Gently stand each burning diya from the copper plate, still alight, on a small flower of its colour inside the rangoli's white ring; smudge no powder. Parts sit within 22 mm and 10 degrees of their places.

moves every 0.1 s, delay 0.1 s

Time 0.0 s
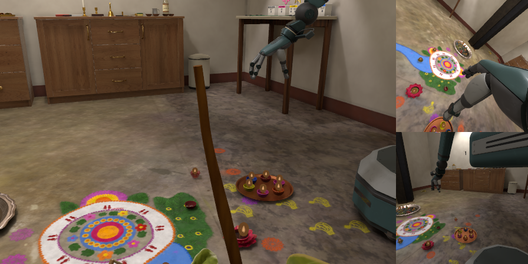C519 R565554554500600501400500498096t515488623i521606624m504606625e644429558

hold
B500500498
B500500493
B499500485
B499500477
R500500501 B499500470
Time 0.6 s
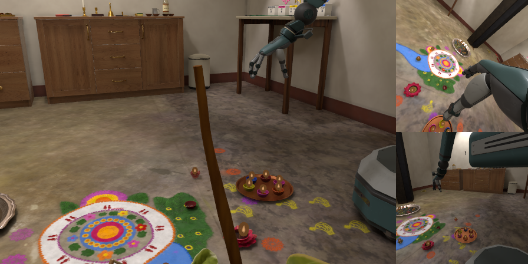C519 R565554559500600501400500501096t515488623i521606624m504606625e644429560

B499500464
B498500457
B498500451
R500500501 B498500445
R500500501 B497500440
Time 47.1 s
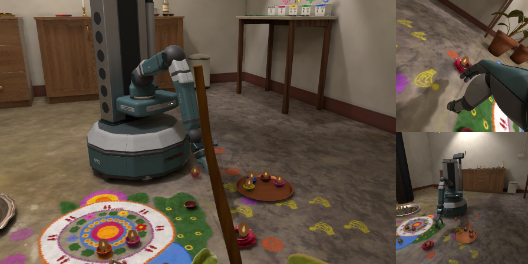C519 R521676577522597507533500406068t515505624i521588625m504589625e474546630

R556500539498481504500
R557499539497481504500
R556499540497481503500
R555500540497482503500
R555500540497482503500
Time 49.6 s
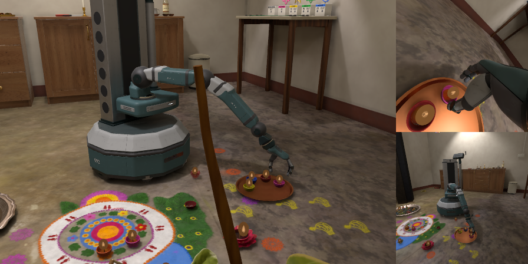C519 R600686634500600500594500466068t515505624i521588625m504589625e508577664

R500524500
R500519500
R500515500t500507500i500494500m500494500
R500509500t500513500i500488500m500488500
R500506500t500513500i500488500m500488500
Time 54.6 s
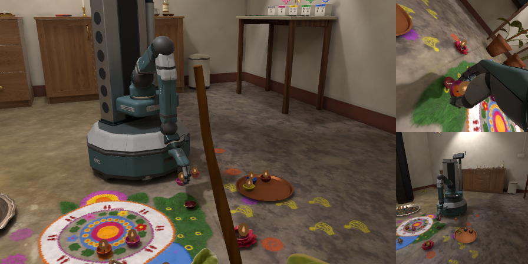C519 R481677596500600500545500411046t516516625i521576625m504579625e462536628

R441500481500516500500
R437500480500517500500
R435500479500517501500
R435500479500517501500
R435500480500516501500
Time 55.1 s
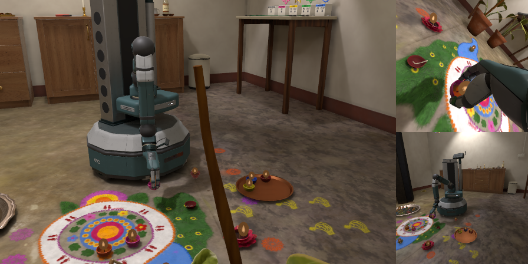C519 R450677586500600500517500401046t516516625i521576625m504579625e442536621

R434500480500516501500
R435500480500516501500
R437499480500515501500
R439499482500513501500
R442500483500512501500
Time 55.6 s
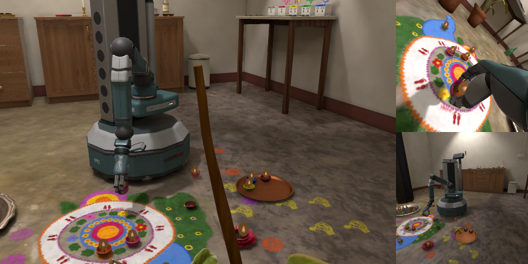C519 R421677576501600501491501400046t516516625i521576625m504579625e421537620

R447501484499511500500
R451503485499510500500
R456509488500508501500
R462514490500507501500
R471520492500505500500
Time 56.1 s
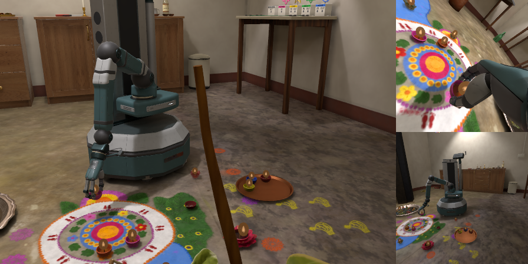C519 R394678567500600501472501404046t516516625i521576625m504579625e406541620

R480524494500503500500
R488526497
R495525499499501501500
R498523501
R499519501
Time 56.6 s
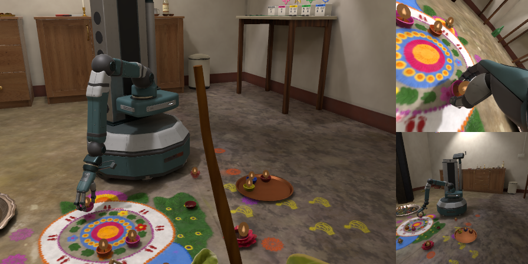C519 R385691564500600500466500406046t516516625i521576625m504579625e400554617

R500515500500500500500
R500511500
R500508500t499510498
R500504500t499508499i500496499m500497499
R501502501t500503500i500499500m500499500
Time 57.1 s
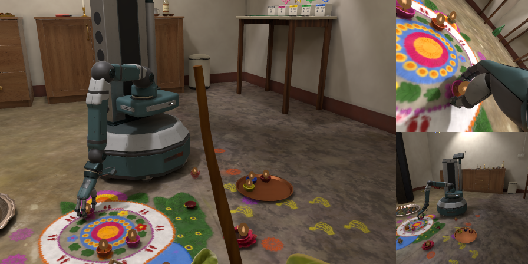C519 R385699565500600500466500406046t516516625i521576625m504579625e399561615

Rt501499500i500501500m500501500
R500500500t501497500i500503500m500503500
Rt500495500i500505500m500505500
Rt500492500i500508500m500507500
Rt499494500i500506500m500504500
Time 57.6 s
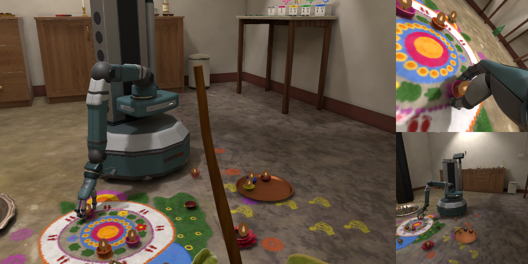C519 R385699565500600500466500406054t516513625i521581625m504583625e399562615

hold
Rt500499500
hold
hold
R500493500
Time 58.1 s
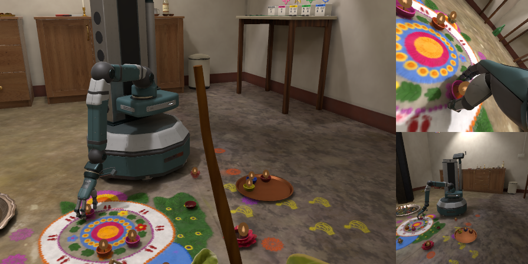C519 R385699565500600500466500406063t515508625i521585625m504586625e399562615

R500484500t500498500i500503500m500503500
R501471501
R503462501500499500500
R512461504500498500500
R522467509500496500500
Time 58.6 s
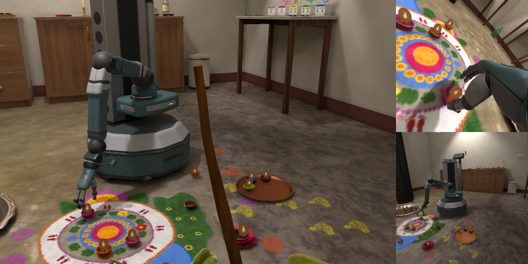C519 R386686565500600500467500406067t515506625i522588625m504588625e400551617

R537476515500493500500
R549485520500491500500
R557493523500489500500
R561498524500487500500
R564500525501486500500
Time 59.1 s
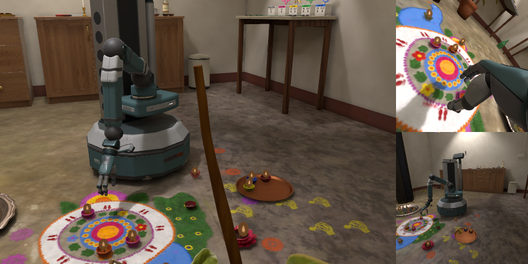C519 R409676575500600499482499402067t515506625i522588625m504588625e412538620

R565500525501485500500
R565501525500484500500
R565501526500483499500
R566501526500483499500
R566500526500482499500
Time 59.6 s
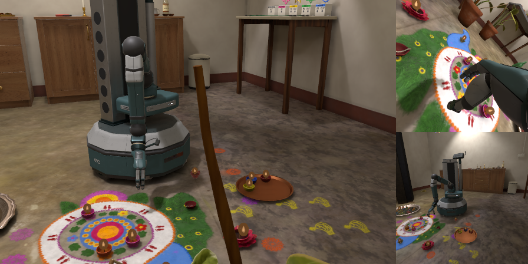C519 R439676588499600499509499400067t515506625i522588625m504588625e433536620

R566500526501482499500
R566500526501481499500
R566501526500481499500
R566500526500481499500
R566500526500481499500
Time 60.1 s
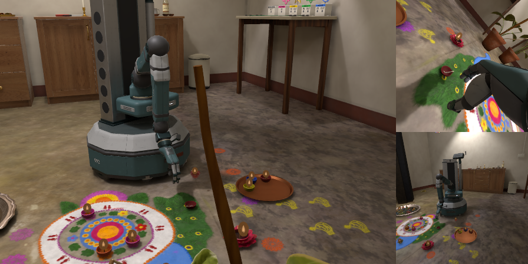C519 R475676603499600499544500410067t515506625i522588625m504588625e457536626

R567500527500482499500
R566501527501483499500
R566500527501483499500
R566500528500484500500
R566500528500484499500
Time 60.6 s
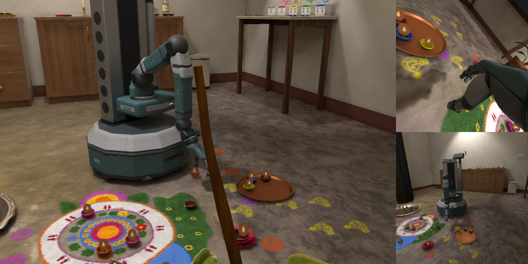C519 R509676616500600500571500429067t515506625i522588625m504588625e477536639

R565500528500486499500
R565500527501487499500
R565500527500487500500
R565500528500488500500
R565500528500489499500
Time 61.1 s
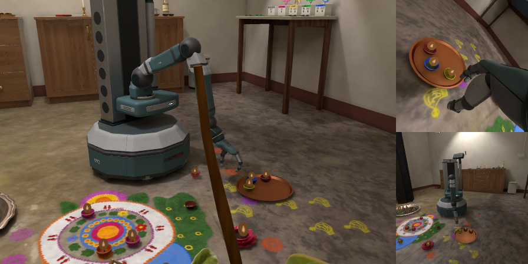C519 R542676630500600500587500450067t515506625i522588625m504588625e491539654

R564500527500490499500
R559500526500491499500
R554500524500492499500
R548502520500494499500
R540504517500495500500
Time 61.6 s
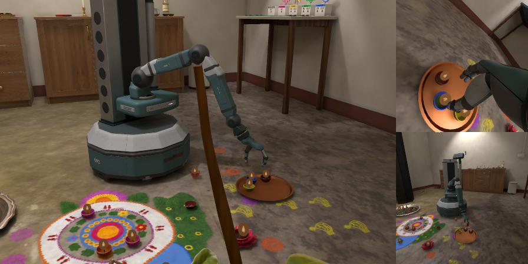C519 R573676643500600500594500466067t515506625i522588625m504588625e501547665

R531506513500496500500
R523508510500497499500
R513509506
R506507503
R502504501
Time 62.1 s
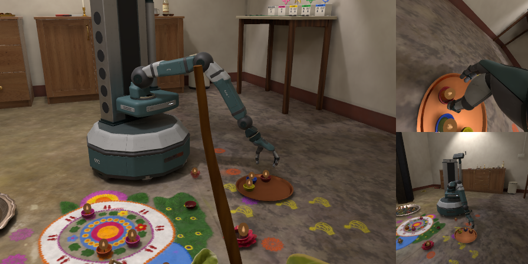C519 R586680648500600500596500471067t515506625i522588625m504588625e506557669

hold
hold
hold
R500505500
R501511499
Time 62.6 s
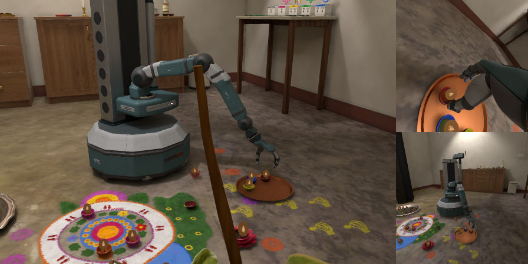C519 R586681649501600500596499471067t515506625i522588625m504588625e506558669

R501519499
R501524499
R500526499
R500522499500500500500
R499518500
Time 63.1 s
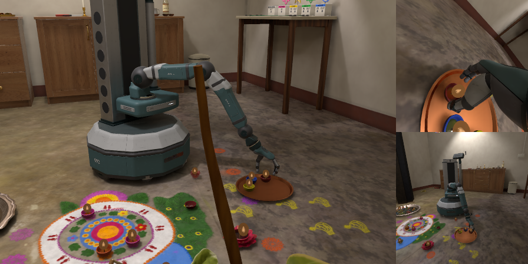C519 R587693648500600500596500471067t515506625i522588625m504588625e508568668

R499514500t500506500i500494500m500494500
R500509500t500512500i500488500m500488500
R500506500i500488500m500488500
Rt500505500i500494500m500493500
Rt500502500m500500499
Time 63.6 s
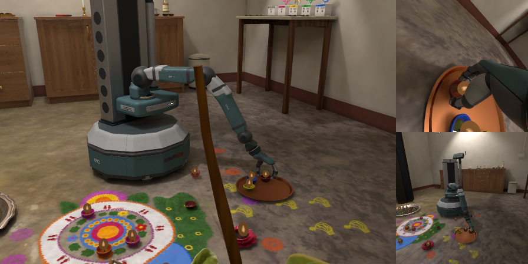C519 R586698648500600500596500471048t516515625i522578625m504578626e509574668

Rt500507499i499497499m500500499
Rt500510498i499495499m500499499
Rt500509499
Rt500510499i500492500m501495500
R500497500
